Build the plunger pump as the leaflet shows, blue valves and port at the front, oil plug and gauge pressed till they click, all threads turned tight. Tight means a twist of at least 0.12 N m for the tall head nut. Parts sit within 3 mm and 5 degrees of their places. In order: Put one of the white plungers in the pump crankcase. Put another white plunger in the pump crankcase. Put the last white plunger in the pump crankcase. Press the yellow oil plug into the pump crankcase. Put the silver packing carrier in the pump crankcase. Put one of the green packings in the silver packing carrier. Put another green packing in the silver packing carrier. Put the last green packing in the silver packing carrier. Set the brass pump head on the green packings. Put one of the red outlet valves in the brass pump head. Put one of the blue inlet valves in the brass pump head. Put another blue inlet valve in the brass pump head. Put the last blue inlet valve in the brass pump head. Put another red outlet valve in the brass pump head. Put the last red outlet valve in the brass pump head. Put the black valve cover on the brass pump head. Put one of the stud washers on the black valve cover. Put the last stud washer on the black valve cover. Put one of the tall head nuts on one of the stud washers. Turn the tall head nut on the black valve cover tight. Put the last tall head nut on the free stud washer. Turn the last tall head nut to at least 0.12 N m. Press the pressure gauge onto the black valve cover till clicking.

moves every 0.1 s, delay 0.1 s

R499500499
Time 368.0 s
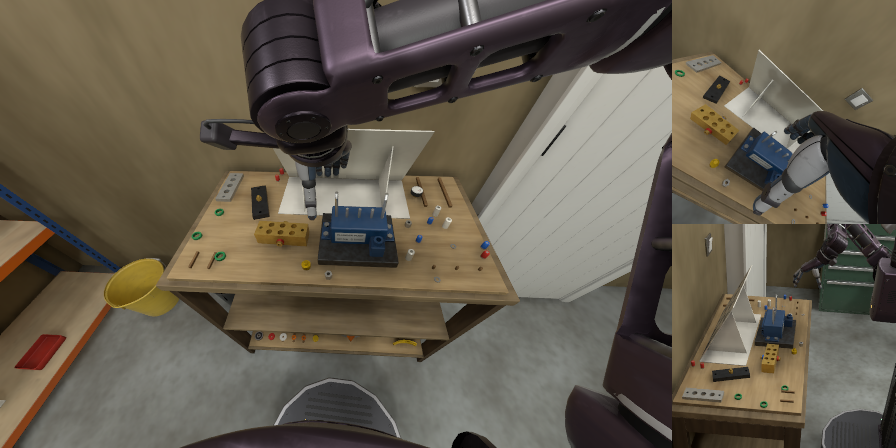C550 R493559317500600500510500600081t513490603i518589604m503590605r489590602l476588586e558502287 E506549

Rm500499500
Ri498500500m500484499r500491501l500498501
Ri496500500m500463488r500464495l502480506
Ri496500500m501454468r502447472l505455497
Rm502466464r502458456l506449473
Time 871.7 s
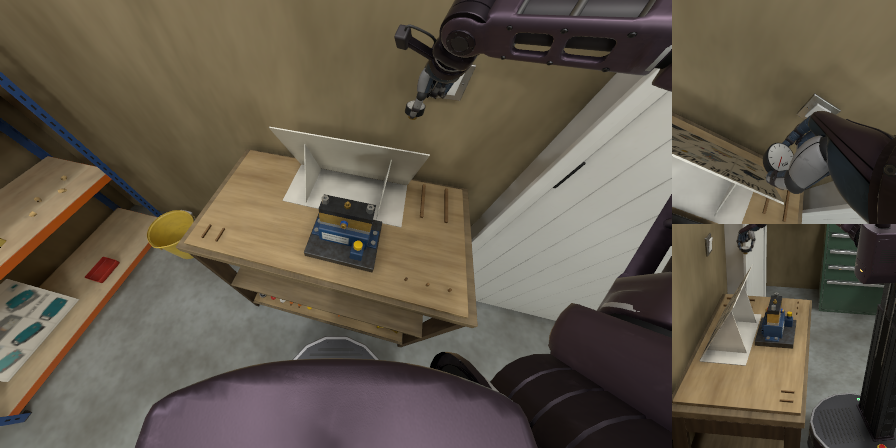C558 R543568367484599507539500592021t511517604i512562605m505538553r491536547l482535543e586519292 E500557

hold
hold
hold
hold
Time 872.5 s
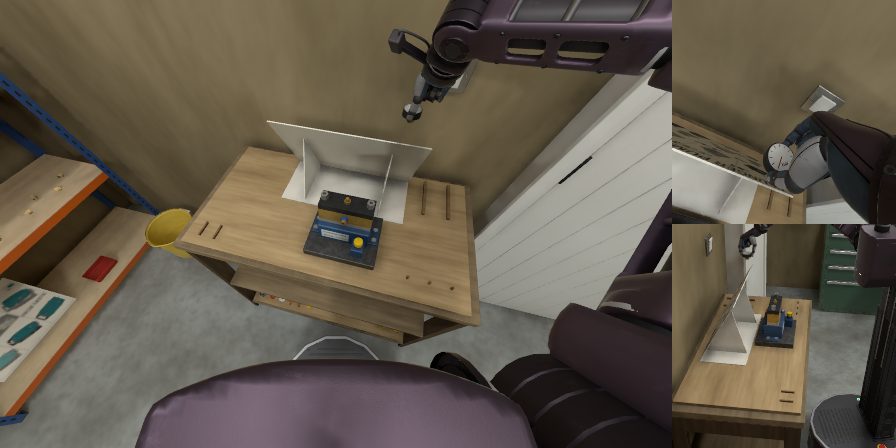C558 R540570365484598508544500590021t511517604i512562605m505538553r491536547l482535543e585519292 E500557

R467522473500519500500e467486513
R467523473500520500500e458481512
R467523472500520500500e449478511
R468522473500520500500e445481510
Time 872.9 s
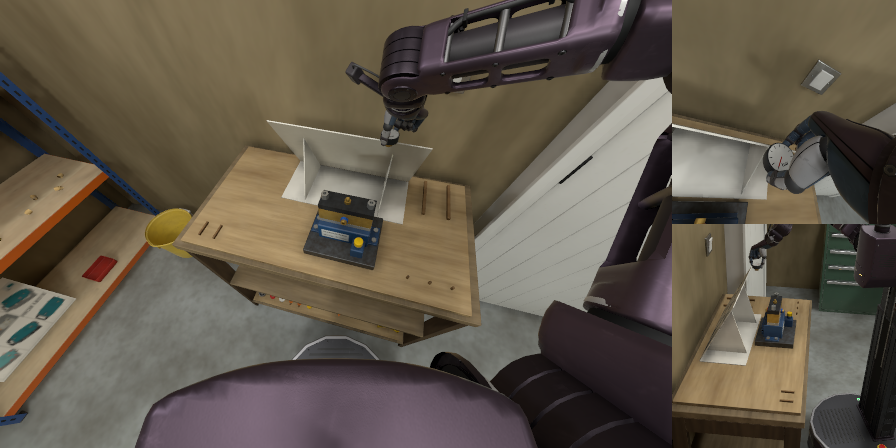C558 R528579355487598512565500576021t511517604i512562605m505538553r491536547l482535543e572513297 E500557

R468522473500520500500e442486508
R469522474500520500500t504532488r500501500e446496509
R472520477500519500500e456504509
R477518481499516500500e462506506
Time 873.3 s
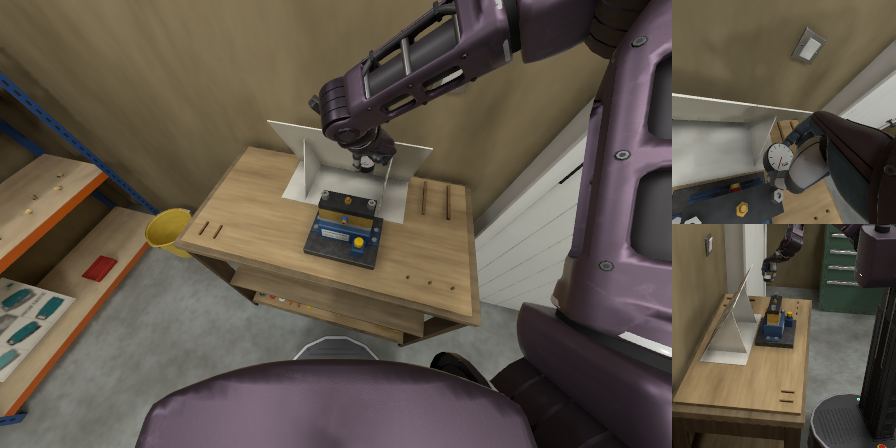C558 R516589344491598515584500554021t511517604i512562605m505538553r491536547l482535543e550508301 E500557

R484518486499510500500e468504503
R490518491e478505503
R495515496e489506504
R498511498
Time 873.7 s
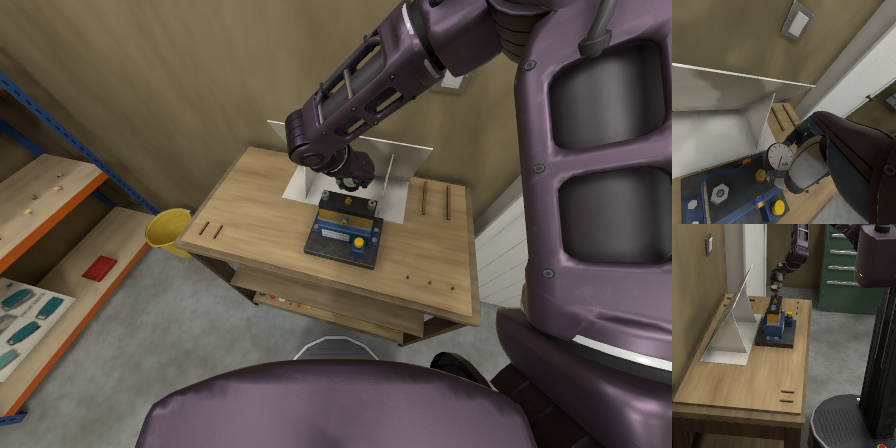C558 R509597338493598516591500540020t512517604i512562605m505538553r491536547l482535542e537510303 E500557

R500508499
R500506499
R500504499
R499502499
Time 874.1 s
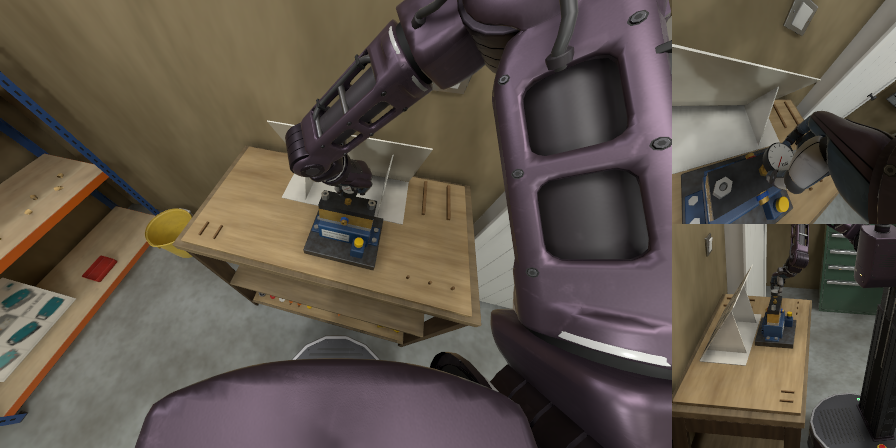C558 R508601338493598516591500541020t512517604i512562605m505538553r491536547l482535542e535512304 E500557

R499501499
hold
hold
R499503500500498500500
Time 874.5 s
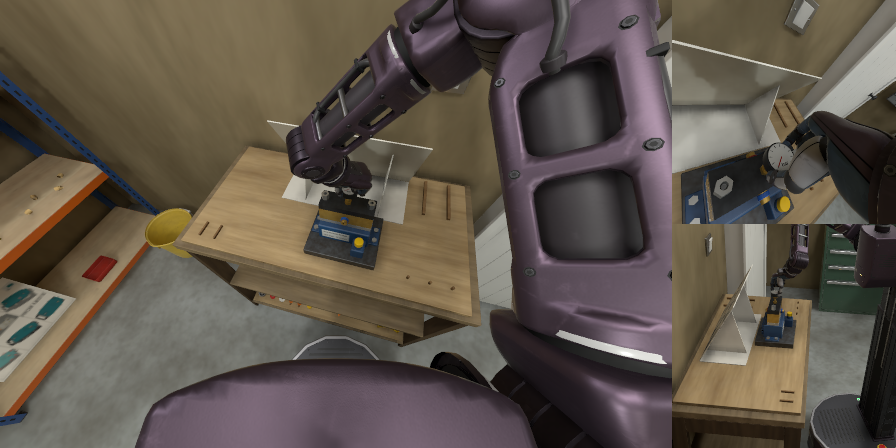C558 R508601338493598516591500541020t512517604i512562605m505538553r491536547l482535542e535513304 E500557

R498506500500497500500
R498505500
hold
R499502499
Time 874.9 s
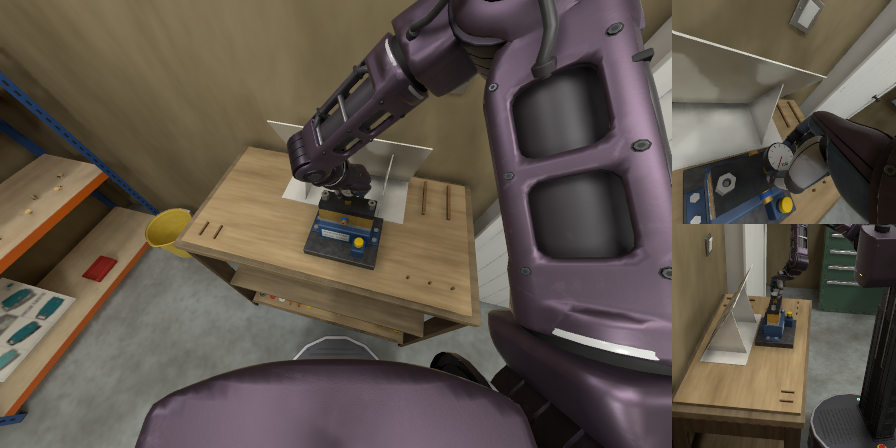C558 R508603339492598516590500543020t512517604i512562605m505538553r491536547l482535542e535514305 E500557

R500504499
R500506499
R499506499
R499504499
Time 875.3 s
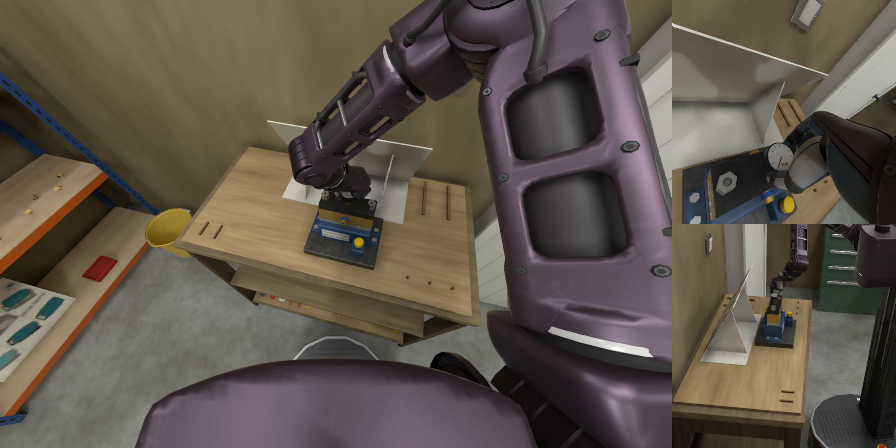C558 R508605339492598516590500543020t512517604i512562605m505538553r491536547l482535542e535515306 E500557

hold
hold
R499505500
R499508500e502509504
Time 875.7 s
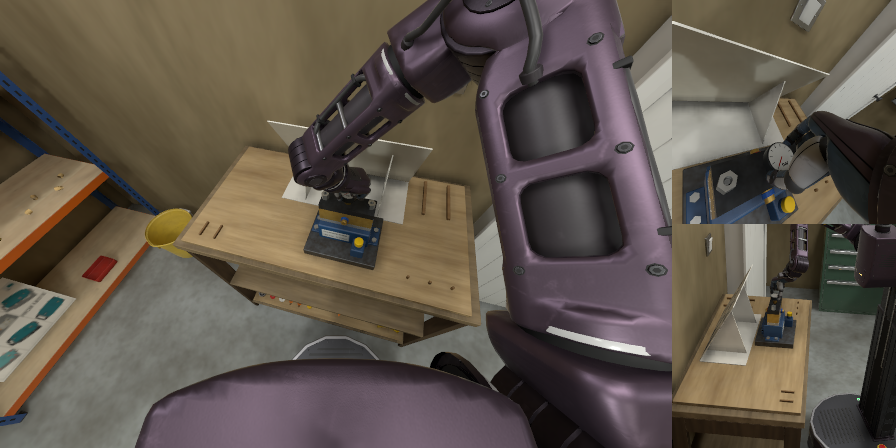C558 R508606339493598516590500543020t512517604i512562605m505538553r491536547l482535542e534516306 E500557

R499511500e504513506
R499513500e504514507
Re501511506
hold
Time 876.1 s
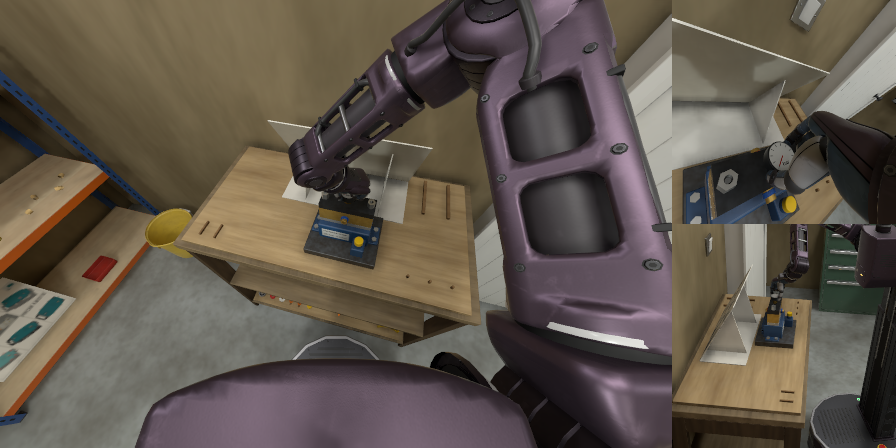C558 R508606339493598517590499543020t512517604i512562605m505538553r491536547l482535542e536518308 E500557

hold
R499511501
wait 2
R499507501
R499502500
R499500500
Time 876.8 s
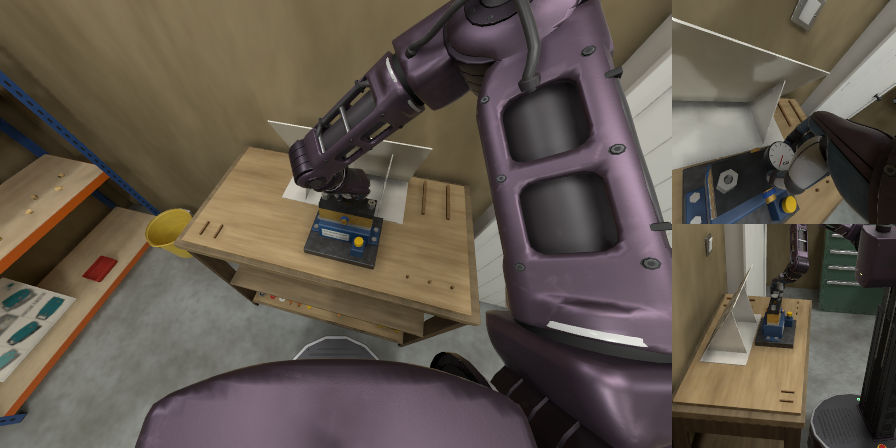C558 R508606339493598517590500543020t512517604i512562605m505538553r491536547l482535542e537518308 E500557

R499498500
R499497500500500500500
hold
hold
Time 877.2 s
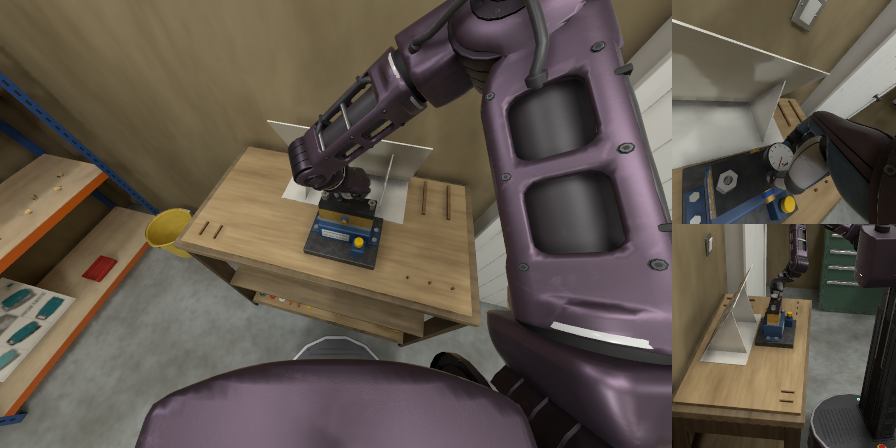C558 R508606338493598516590500543021t512517604i512562605m505538553r491536547l482535542e537518307 E500557

R499500499
R499502499t503525493i504475493
Rt501509499i501491499
R499500500t500499500i500501500
Rt500497500i500503500
Rt500495500i500505500
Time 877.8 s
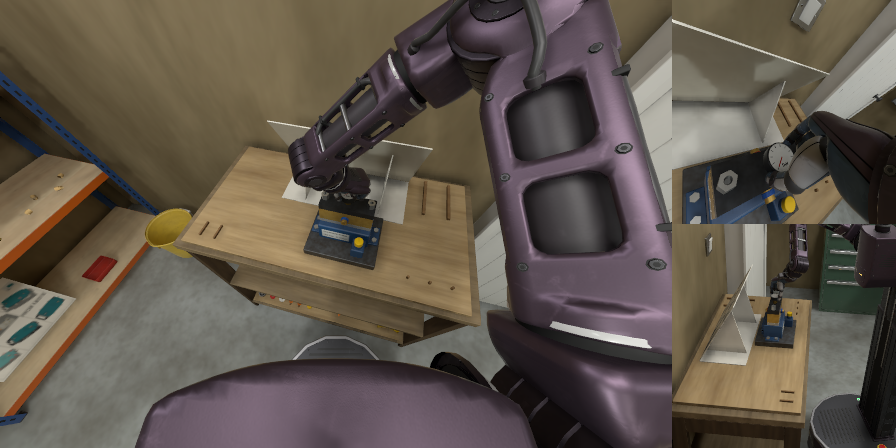C558 R508606339493598516590500543024t512515604i511564605m505538553r491536547l482535542e537518307 E500557

Rt501491500i501509500m500499504r500498502l500499503
Rt501493500i501505500m500499506r500499502
Rt501497500i501501500m500499506r500498505l501498505
Rt500501500m500500505l500499502
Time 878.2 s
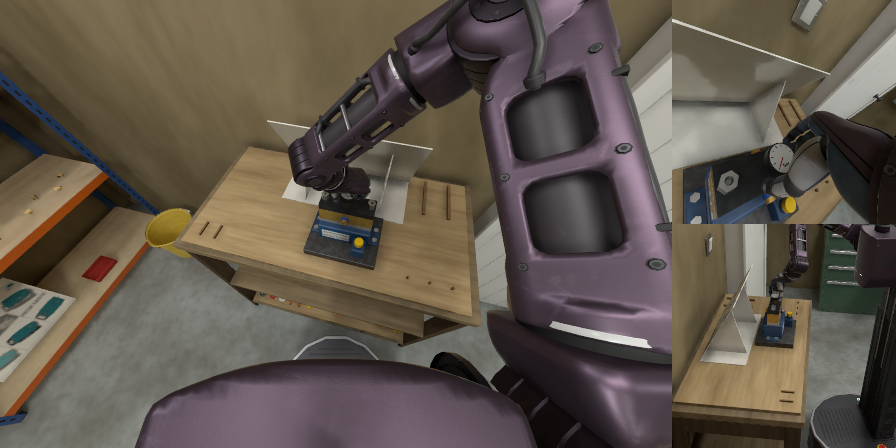C558 R508606339493598516590500543034t512507604i512571605m505536559r492535550l482534546e537518307 E500557

Rl500500501
R500496499500499500500t500496500i500505500m500500502r500500502l500500501
R499489499500498499500t500495500
R499485499501494498500r500500502
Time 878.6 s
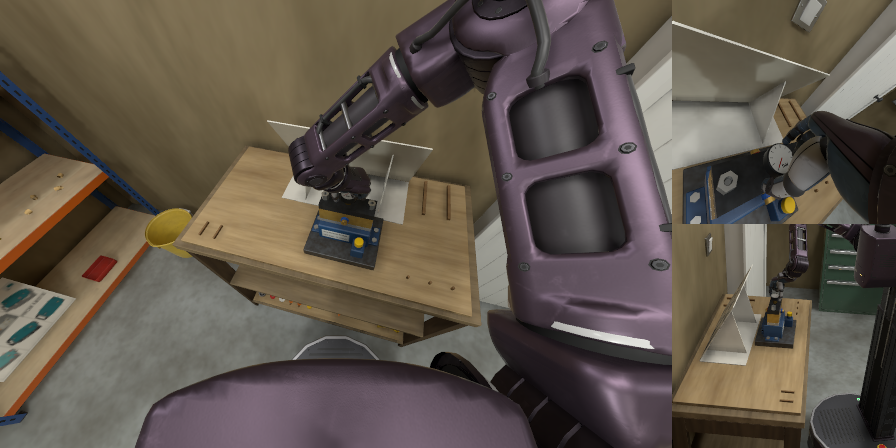C558 R508605339492598516590500544036t512506604i513573605m505536562r492534553l482533548e537518307 E500557

R499487498502488497500r500500502l500500501
R499490499502483496500l500500501
R499491499502481495500l501500501
R499491499502481495500l501500501e503488492
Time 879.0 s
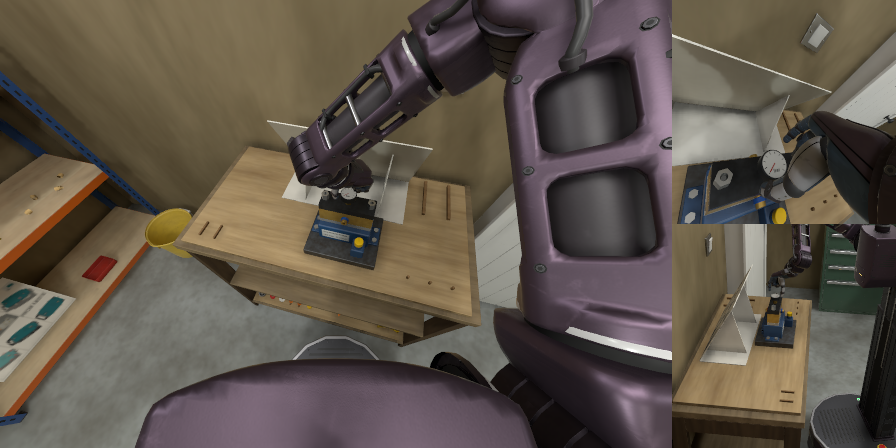C558 R508600339494598517580495560040t512503604i513575605m505536562r492534555l482533549e539513305 E500557

R499491498502482495500
R499491498502482495500l500500501
R499491499502482495500e516497498
R499491499502482495500e519500500
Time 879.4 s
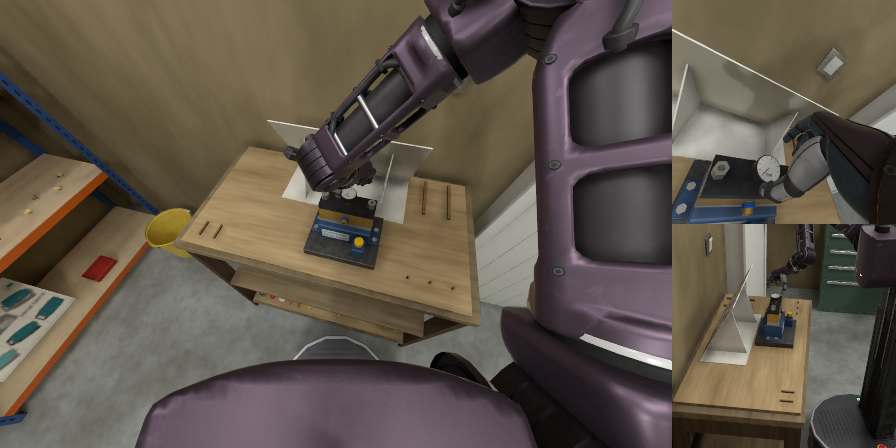C558 R508596338497598519561487578040t512503604i513575605m505536562r492534555l482533550e541508302 E500557

R500491499502482496500e517497497
R499491499502482496500e516495496
R499491499502481495500e520499497
R498490499502481495500e522500497
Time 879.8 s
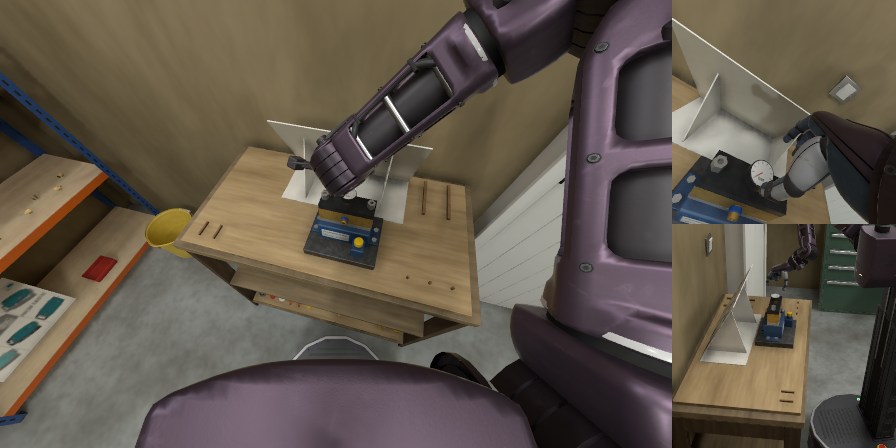C558 R508592338498598520538482591040t512503604i513575605m505536562r492534555l482533550e547508301 E500557

R499491499502482496500e519498495
R499491499502482496500e516495493
R499493499502481495500e517497494
R499493499503482496500e523503496
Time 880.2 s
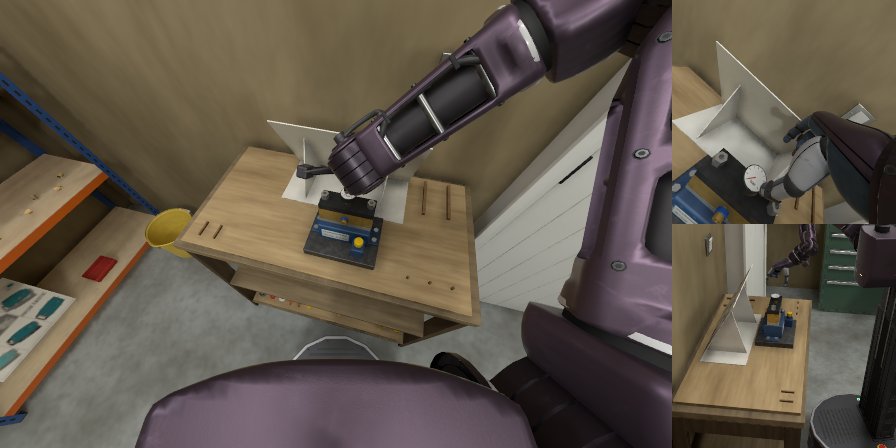C558 R508589338499597523511478597040t512503604i513575605m505536562r492534555l482533550e555507299 E500557

R499492499503484497500e527508497
R500492499502488498500e523508497
hold
hold
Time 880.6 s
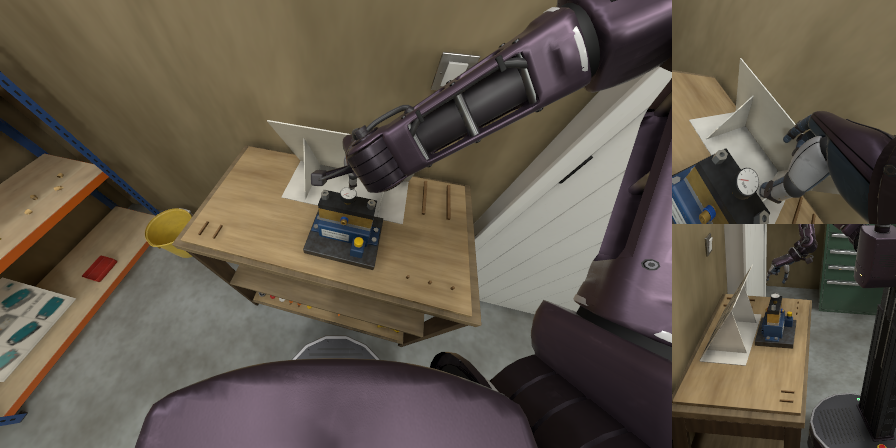C558 R508586339498597526491474596040t512503604i513575605m505536562r492534555l482533550e564509298 E500557

hold
hold
R499500499
hold
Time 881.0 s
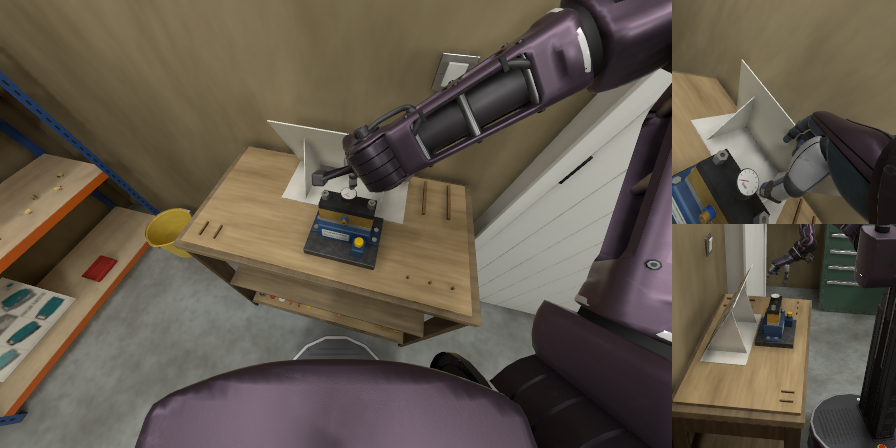C558 R508586338498597526491474596040t512503604i513575605m505536562r492534555l482533550e565509298 E500557

hold
hold
hold
hold
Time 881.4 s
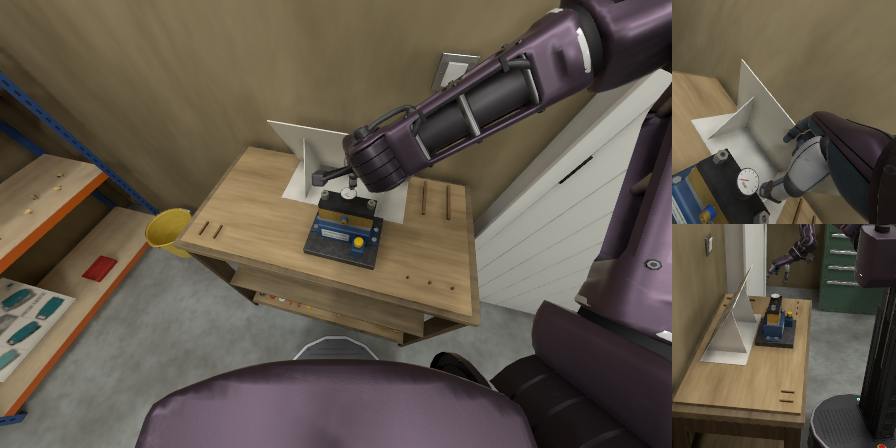C558 R508586338498597526491474596040t512503604i513575605m505536562r492534555l482533550e565509298 E500557

hold
hold
hold
hold
